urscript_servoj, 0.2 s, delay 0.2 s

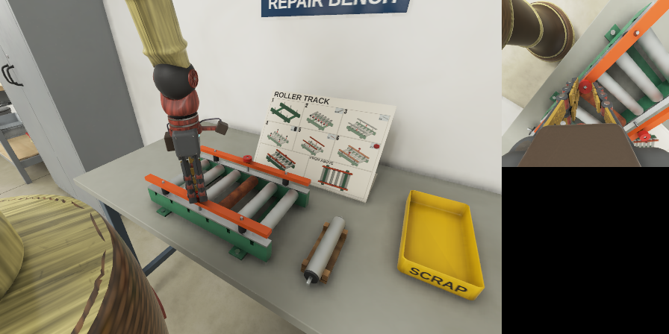R joints -28 14 44 107 -3 14 -118, 402 197 124, 1 -1 -100, 52 85 0, 28. Torso joints 380. Camera 174 -271 498, 56 64 -52, 74 -67 -3
servoj([-0.4962, 0.2474, 0.7593, 1.8744, -0.0450, 0.2473, -2.0551])
rq_move(201)
set_torso([0.380])

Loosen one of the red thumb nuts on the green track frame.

servoj([-0.4939, 0.2535, 0.7517, 1.8750, -0.0151, 0.2601, -2.8785])
rq_move(183)
